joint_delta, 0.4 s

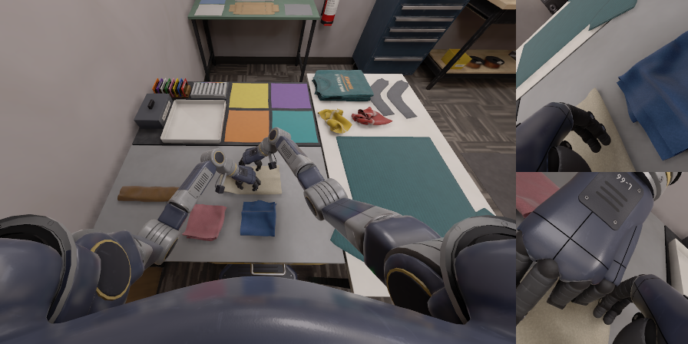R joints -10 44 -18 30 52 -65 -85, 535 33 800, 0 0 -100, 0 100 0, 39, tips 15 20 125, 23 73 126, 6 74 125, -10 40 66, -21 39 59. L joints 26 24 -51 67 54 -72 -77, 439 47 800, 0 0 -100, 0 100 0, 40, tips 15 -19 125, 24 -74 125, 6 -74 125, -10 -40 66, -22 -39 59. Torso joints 686. Base. Head 0 60. Camera 101 1 1531, 50 0 -87, 0 -100 0

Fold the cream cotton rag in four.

R480512510442514536470499t500500500i500500500m500500500r500500500l500500500 L482497501468505531485501t500500500i500500501m500500500r500500500l500500500 B500500500 E501500
